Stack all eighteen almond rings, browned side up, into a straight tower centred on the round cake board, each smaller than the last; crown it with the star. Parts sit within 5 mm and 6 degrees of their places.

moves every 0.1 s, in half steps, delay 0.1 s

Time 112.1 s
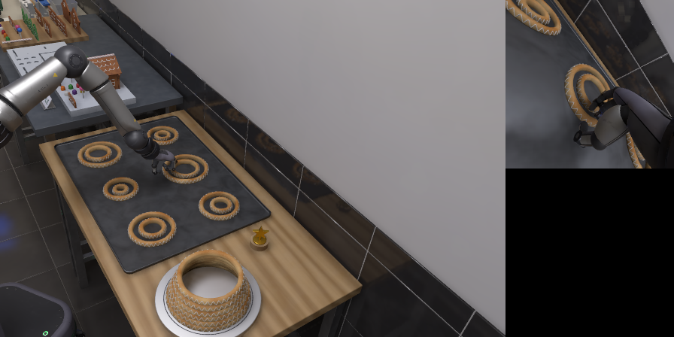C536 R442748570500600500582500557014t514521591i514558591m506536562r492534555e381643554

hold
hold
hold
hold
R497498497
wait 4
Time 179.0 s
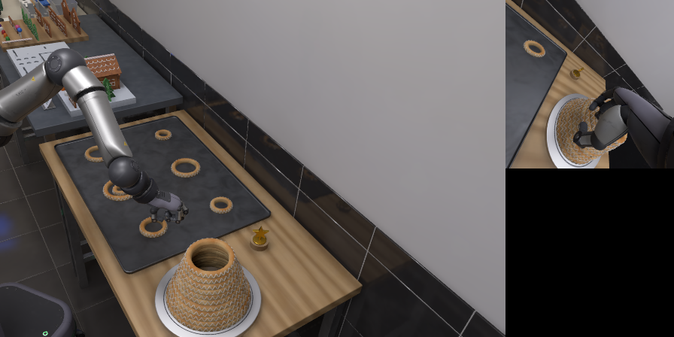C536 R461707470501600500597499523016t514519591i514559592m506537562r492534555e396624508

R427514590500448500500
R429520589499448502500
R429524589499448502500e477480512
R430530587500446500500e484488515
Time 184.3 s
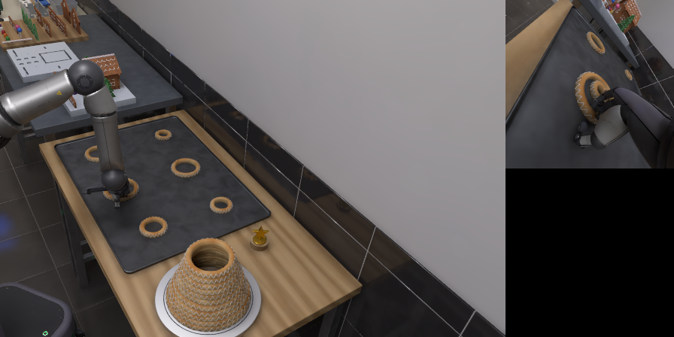C536 R411753535499600500491500600016t514520591i514559591m506537562r492534555e402638523

hold
Rt500502500i500495500
Ri500495500
Rt500502499i500495500
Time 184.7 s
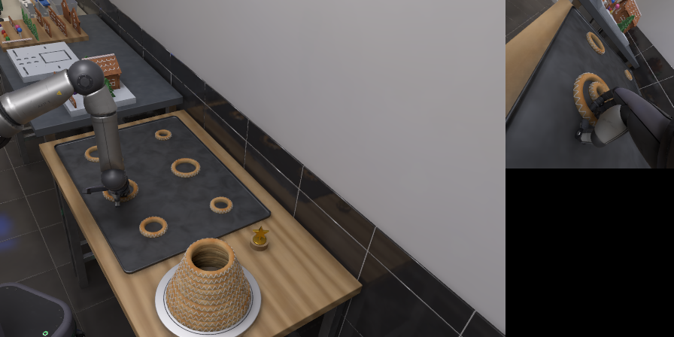C536 R411753535499600500491500600008t514525591i515553591m506537562r492534555e402638523

Rt500503499i500495500
Rt500499500i500499500
Rt501502499i501497499r500500499
Rt501506497i501495497m500500497r500500497
Rt501508496i501493496
hold
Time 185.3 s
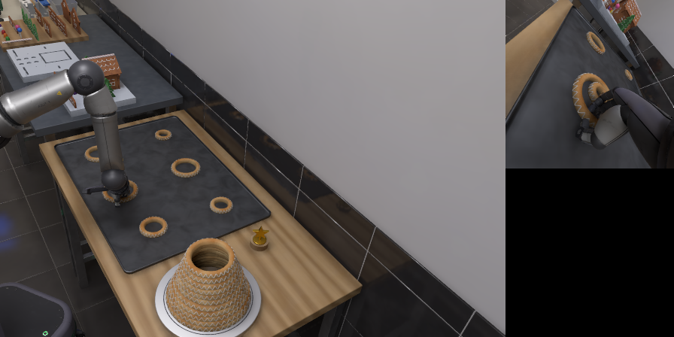C536 R411754535499600500491500600005t515526590i515550591m506537561r492534554e402638523

R498492499t501508497i502492497m500500497r500500498e500492491
R498482499r500500498e494484495
R498462499i501491496m500500497r500500498
R498438499501502498500t500509496m500500497r500500498
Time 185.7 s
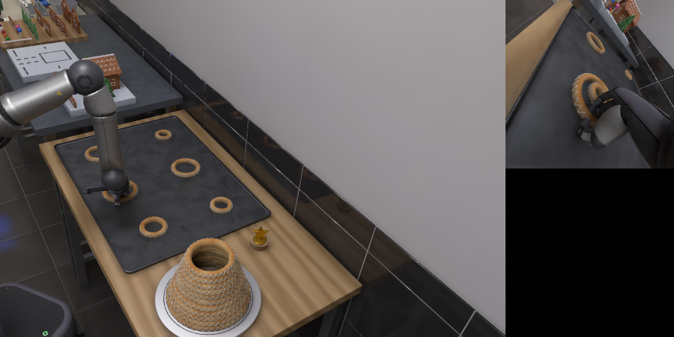C536 R411753535499600500491500600004t515526590i516549591m506537557r492534551e402637522

R508416488501512498500
R524400467500526500500i502491495m500500498r500500498
R543398443500536500500
R556402424500544500500
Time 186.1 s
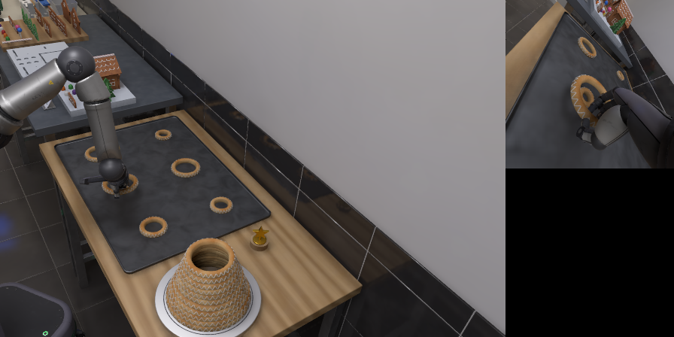C536 R412742533500600500496500600004t514526590i515549592m506537554r492534549e396628523

R564408412502548501500t502509497m500501499r500501499
R568410408502548501500
R571412405500548500500
R571414405500548500500r499501499e486478478
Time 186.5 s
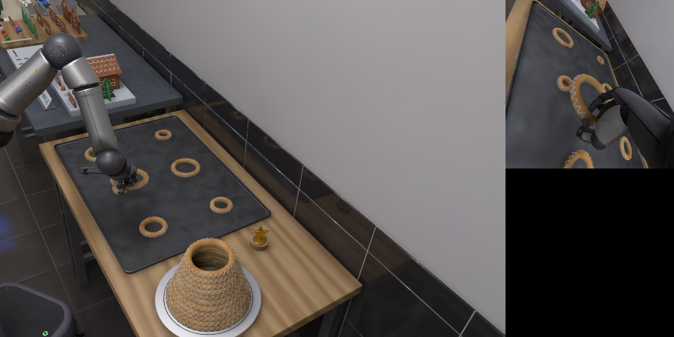C536 R422727520500600500521500598004t514527590i516549592m506538553r492535548e390620521

R572418403498548499500e493484477
R573422401500548500500
R575428398500548500500
R577434397500548500500
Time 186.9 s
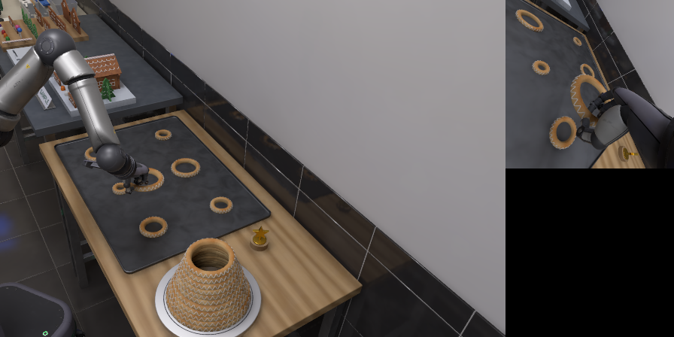C536 R434714505499600500546500589004t515527590i516549592m506538553r491536547e388617518

R579442393498548499500
R582450392498550499500
R583458388498550499500
R583466388501548498500e539534447
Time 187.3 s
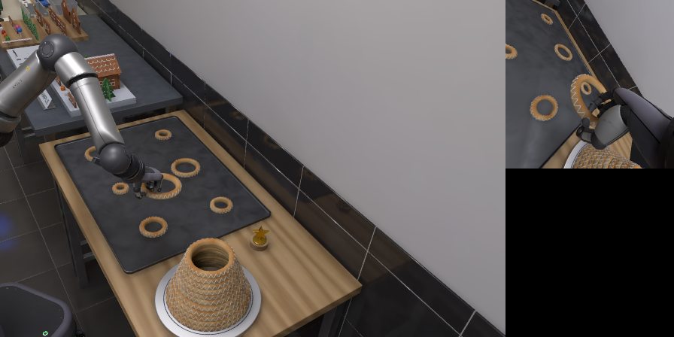C536 R447704488499600500568500573004t515527590i516549592m506538553r491536547e391619514

R584476386501548498500e541540442
R587486385499548497500e544550436
R587494385498548499500e544558436
R586498387498548499500
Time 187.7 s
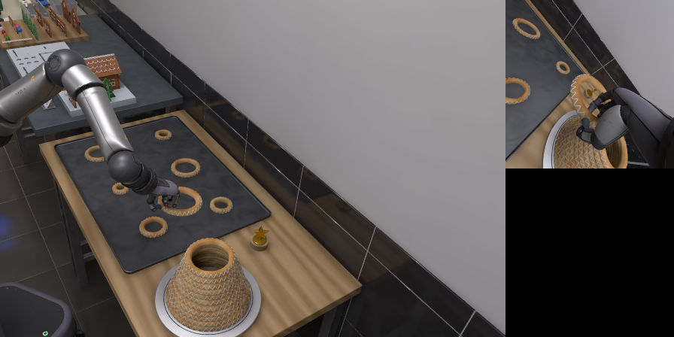C536 R460700470499600501585500553004t515527590i516549592m506538553r491536547e398625505

R581502394498546499500
R576504400499542497500i501490494
R561512418499536497500
R543526438499528497500
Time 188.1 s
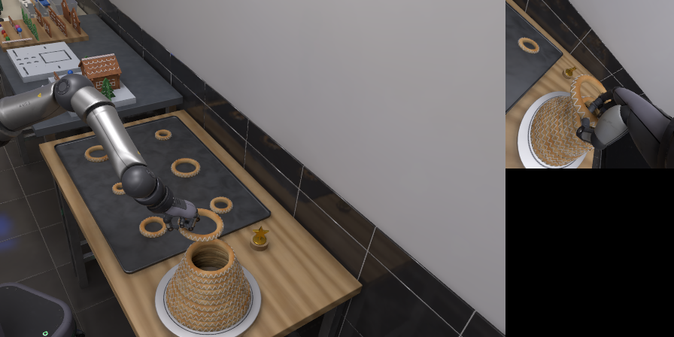C536 R474700452499600501595501530004t515527590i515549592m506538553r491536547e404636495

R524540462499518497500
R506546481
R497544492
R495534498
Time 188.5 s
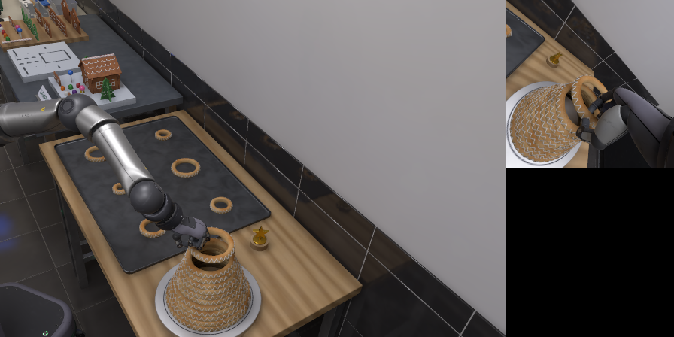C536 R479705444500600501598500518004t515527590i515549592m506538553r491536547e407644489

R494524499
hold
hold
hold
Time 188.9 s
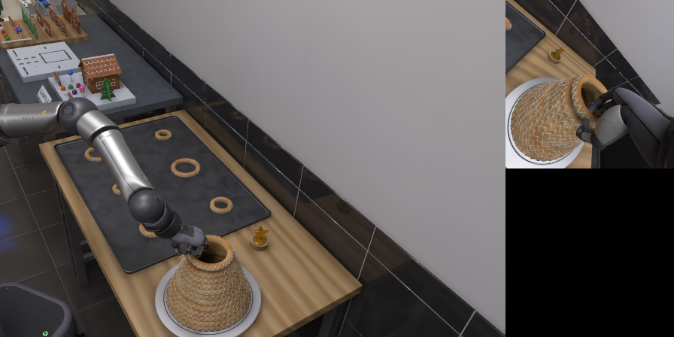C536 R479710443500600500598500517004t515527590i515549592m506538553r491536547e407646488

hold
hold
hold
R498496504
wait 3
R498504504
R497510503
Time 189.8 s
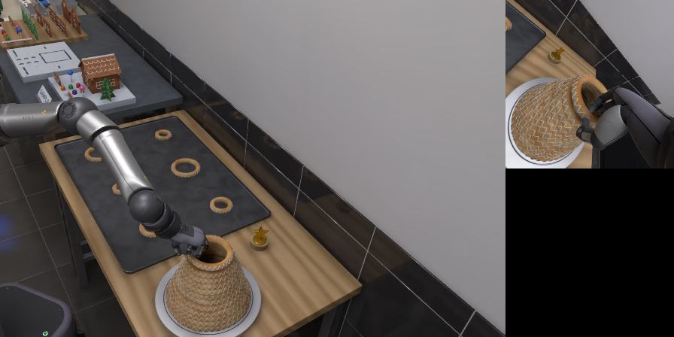C536 R479710443500600500598500517004t515527590i515549592m506538553r491536547e407645488

R497512501
R497506501
hold
hold
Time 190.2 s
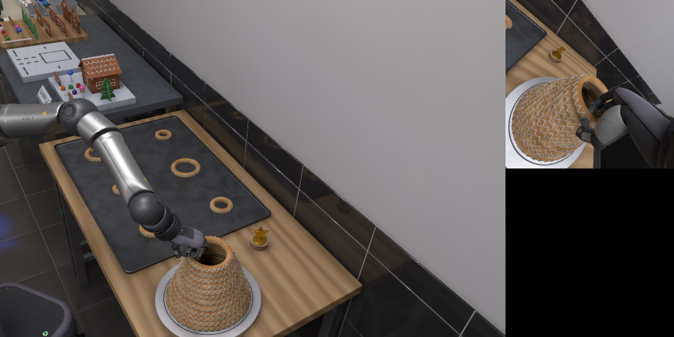C536 R479712443500600500598500517005t515526591i515549592m506538553r491536547e407646488

R499500502t501506498i502492495
Rt500502499i501497498
R499486502t500499500i500501500
R497472503t500498500i499502500
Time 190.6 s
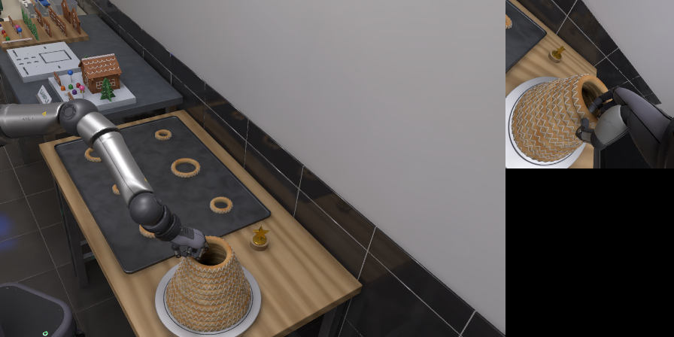C536 R479712443500600500598500517005t515526591i516549592m506538553r491536547e408646488

R497470503t500497500i499504500
Rt499496500i499504500
Rt499498500i499506500m500499504r500499504
Rm500498506r501498505
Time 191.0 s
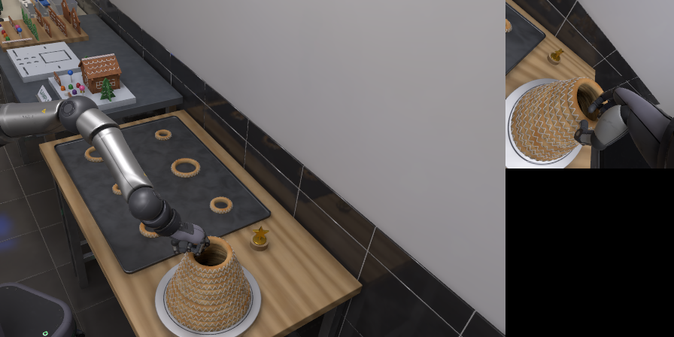C536 R479708443500600500598500517011t514522591i515554592m506538553r491536547e407645489

Ri500502500m500499506r501498506
Rm499500505r500499505
R498496504
R497484507m500500502
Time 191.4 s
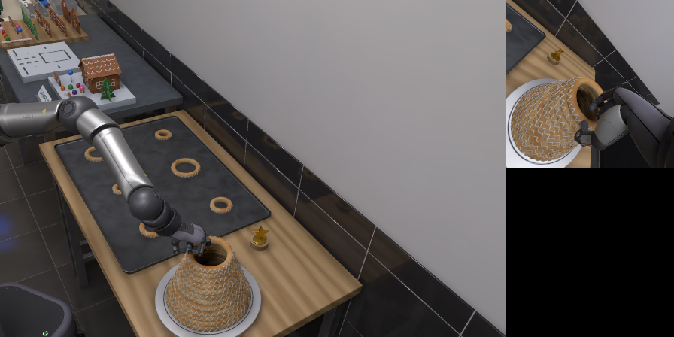C536 R479708443500600500598500517012t514522591i514557592m505537560r492533554e407645489

R496472518
R491468544500492500500m500500501e490466526
R485474577500482500500e486454542
R479486611500474500500e482446555
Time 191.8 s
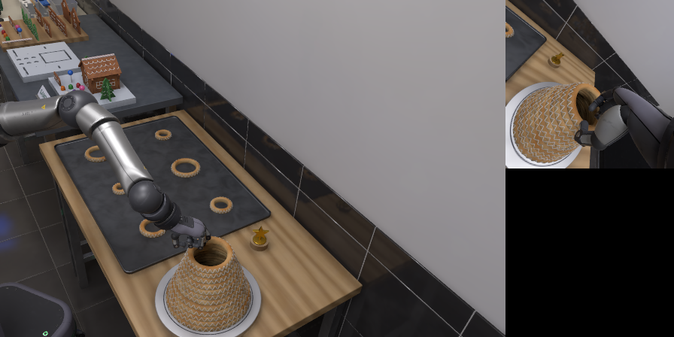C536 R478705447500600500598500519012t514522591i514557592m505537562r491534555e407642491

R475494634500466500500
R473500648500462500500
R473504652499460502500
R472506654499460502500
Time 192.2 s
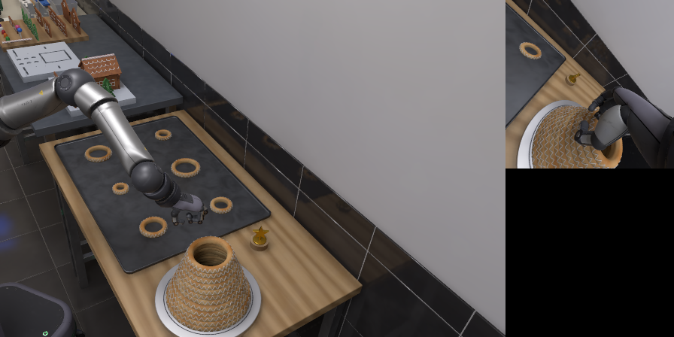C536 R475704467501600500593499536012t514522591i514557592m505537562r491534555e403634501

R473510652501460503500e474468558
R471516652502460501500
R472522650502460501500
R473528648500460500500
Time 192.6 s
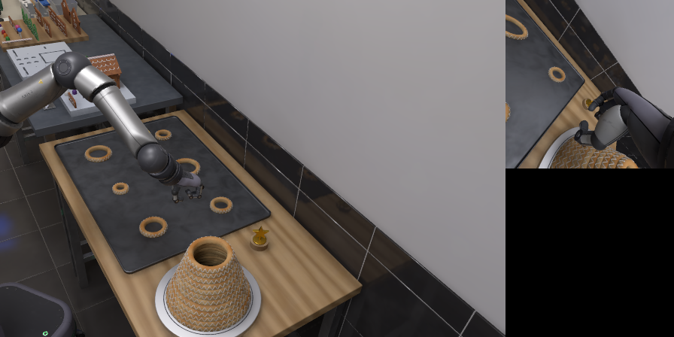C536 R471706491500600500583500556012t514522591i514557592m505537562r491534555e399628511

R473534648500460500500
R471540647500462500500
R472546645500462500500e494510537
R474552642502460501500
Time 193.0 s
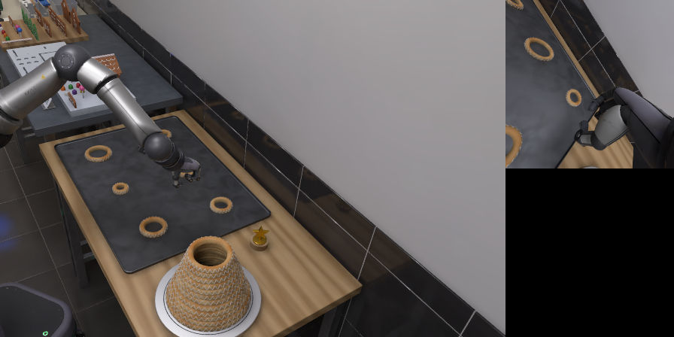C536 R467712515500600500569500572012t514522591i514557592m505537562r491534555e396627520

R474558640502460501500
R473562637502460501500
R474566635500462500500
R474566635501462498500
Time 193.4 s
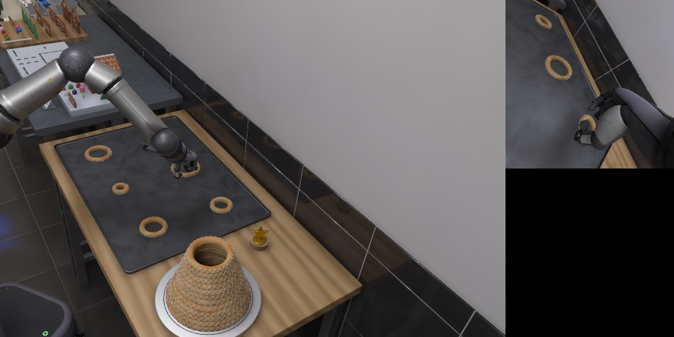C536 R463721537499600500552500586012t514522591i514557592m505537562r491534555e396631525

R475568634501462498500
R476572632502460501500
R476574627502460501500
R478576607502466501500
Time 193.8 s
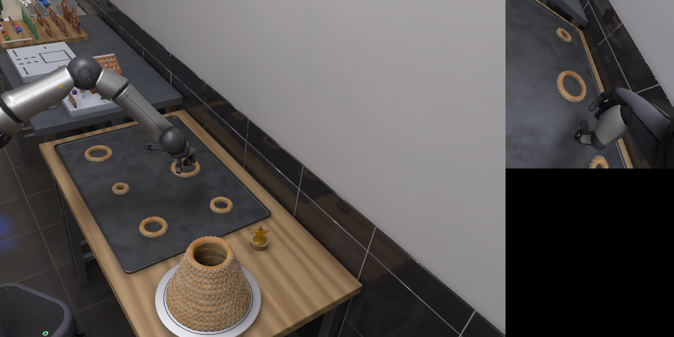C536 R459733558500600500532500595012t514522591i514557592m505537562r491534555e398640533

R482574584501472498500
R487566553501482498500
R491552529
R495532511
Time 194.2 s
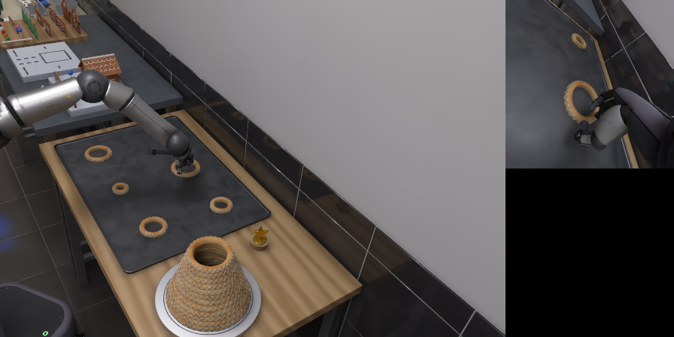C536 R457745572500600500518500598012t514522591i514557592m505537562r491534555e399652539

R497516503500498500500
hold
hold
hold
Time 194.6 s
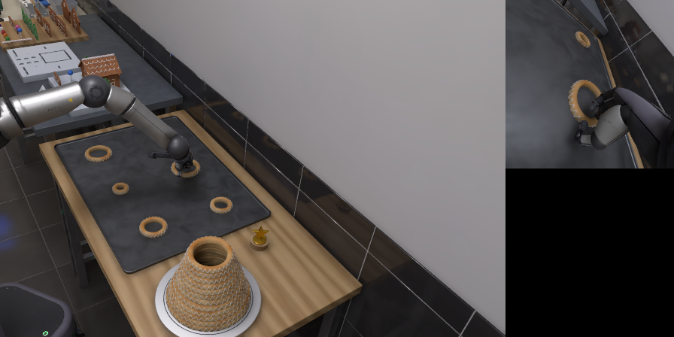C536 R457748573500600500516500599012t514522591i514557592m505537562r491534555e400657539

hold
hold
hold
R499498497
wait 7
R496512500
R496526500
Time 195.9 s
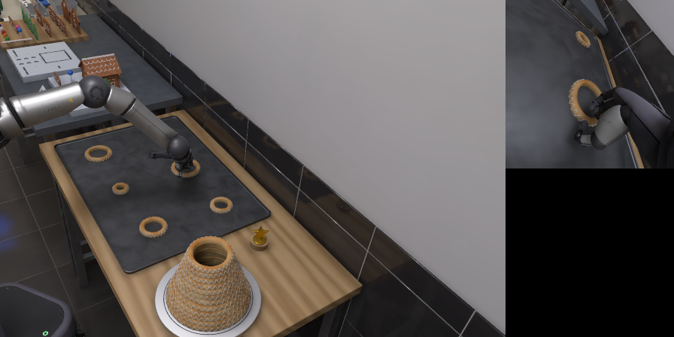C536 R457748572500600500516500599012t514522591i514557592m505537562r491534555e400657539

R497532501501502498500e507524494
R497528501e508520493
R497518501
hold
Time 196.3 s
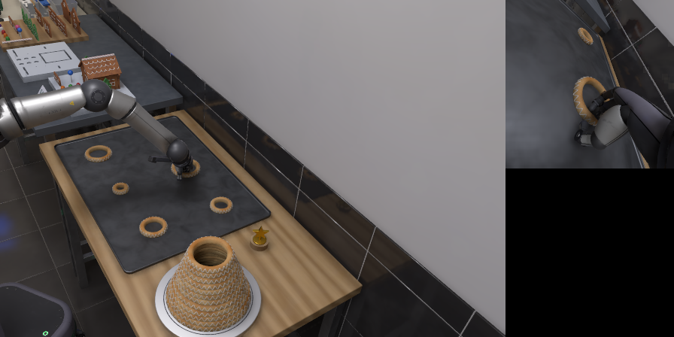C536 R457752572500600500517500599012t514522591i514557592m505537562r491534555e401660539

R498502499
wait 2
Rt500504500i500496500
Rt500505500i500495500
Rt501504500
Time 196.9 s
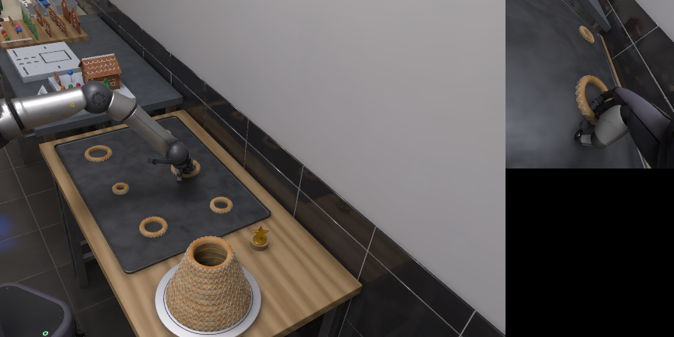C536 R457753573500600500517500599011t514523591i514556592m505537562r491534555e401661538

Ri501495500
Rt500502500i500495500
Rt500498499i500499499
Rt500502498i500497498m500500499r500500499
Rt501506497i501495497m500500497r500500497
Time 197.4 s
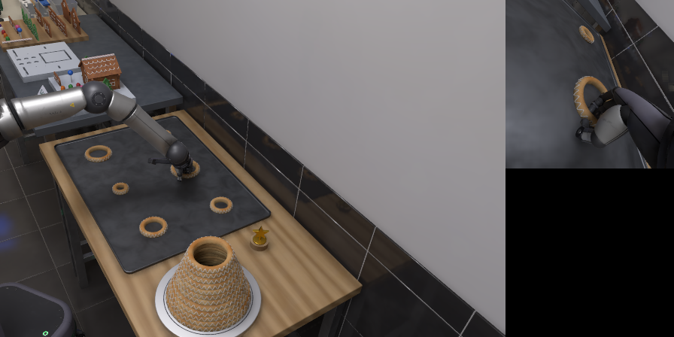C536 R457753573500600500517500598005t514526591i515551592m505537562r491534555e401661538

R498496499t501507497i501494497
R497486501t501507497i501493497m500500497
R497470501t501508497m500500497r500500498
R498446499500502500500r500500498
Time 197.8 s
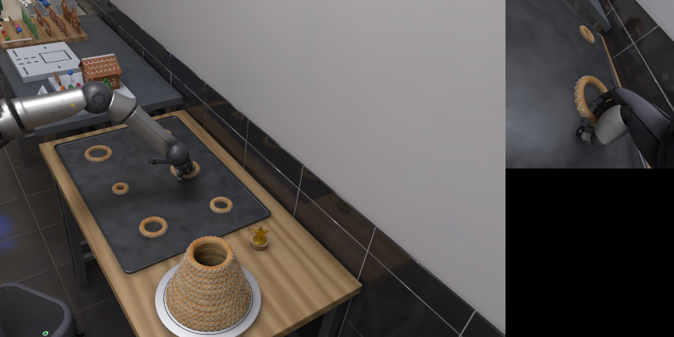C536 R457753572500600500517500598004t515527590i515550591m505537559r491534552e401660538

R498426490500506500500i502492496m500500497r500500498
R505408465500514500500r500501498
R510400434500524500500
R514400405500532500500m500500498r500501498
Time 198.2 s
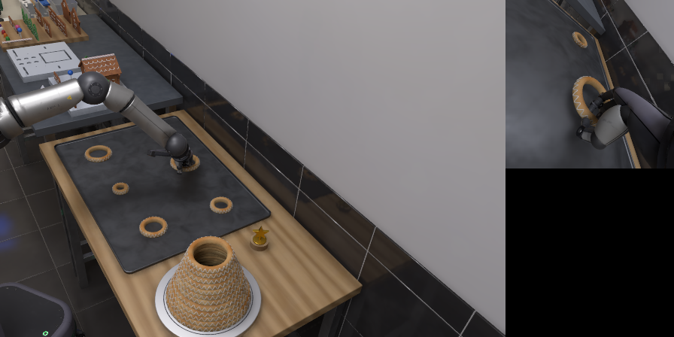C536 R457744571500600500520500598004t515527590i516550591m505537555r491534550e399652538

R517406389500536500500
R518412381500536500500
R520414377500536500500m500501499r500501499e486430452
R520416377500536500500e488440453
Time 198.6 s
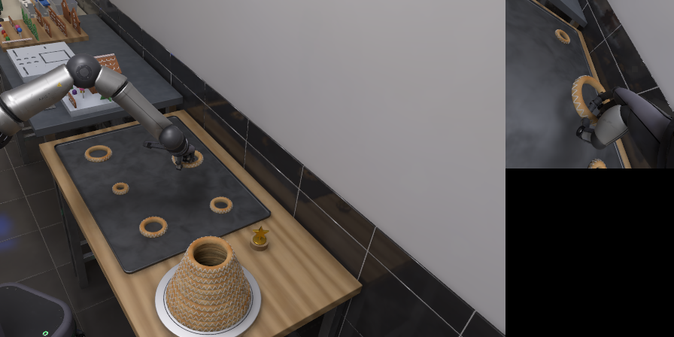C536 R460729555501600500537500593004t515527590i516550591m505537554r491535548e397637533

R521418376500536500500
R519420375499536502500
R522422374499536502500
R523428372500536500500
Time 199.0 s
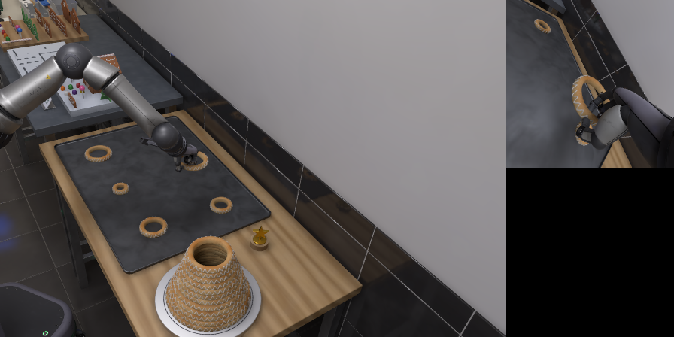C536 R464716536500600500555500584004t515527590i516550591m505538553r491536547e394628526

R522434367500536500500
R521440365500536500500e504486458
R522446363500536500500e510492454
R524454359500536500500e515500452
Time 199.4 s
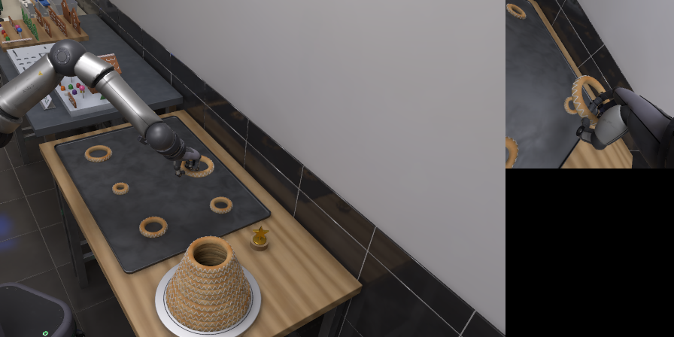C536 R468705515500600501570500571004t515527590i516550591m505538553r491536547e394624520

R524462359498536499500e520508450
R525472356498536499500e525516445
R525480356498536499500
R525488356500536500500
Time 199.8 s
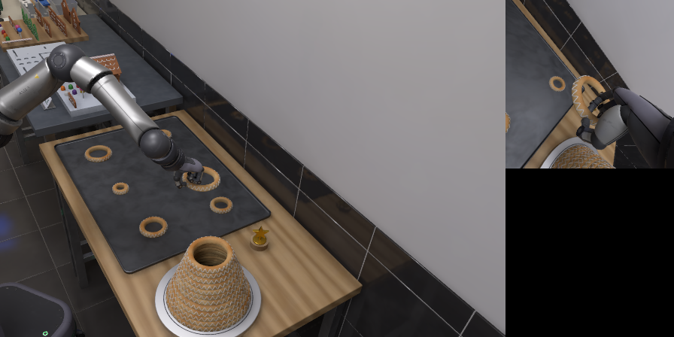C536 R472698492500600500583500556004t515527590i516550591m505538553r491536547e396625512

R525494356500536500500
R525498358500536500500
R524500359498536499500
R522500369498534499500
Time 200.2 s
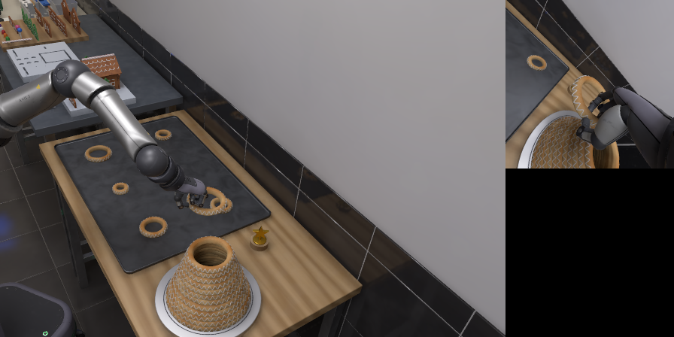C536 R477697469500600501592500538004t515527590i516550591m505538553r491536547e402630502

R518504381498530499500
R514514405498524499500
R510526430498518499500
R502536457
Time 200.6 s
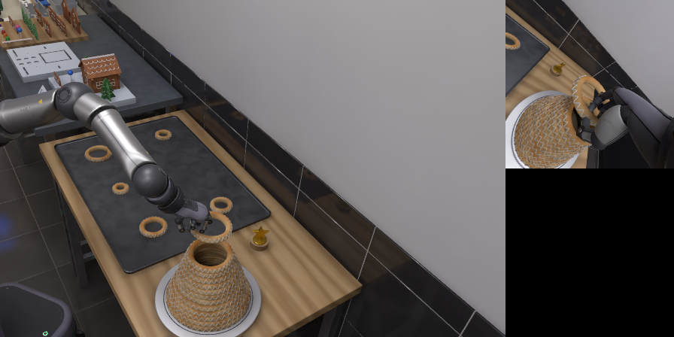C536 R480698449500600500598500522004t515527590i516550591m505538553r491536547e405639492

R495540478
R493536492t502507498i500491496
R494528499
R496516500
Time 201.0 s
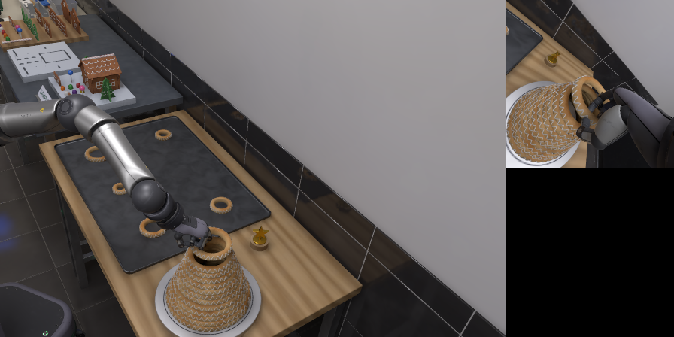C536 R480704443500600500599500517004t515527590i516550591m505538553r491536547e406644488

R497508501
Rt501509496
hold
hold
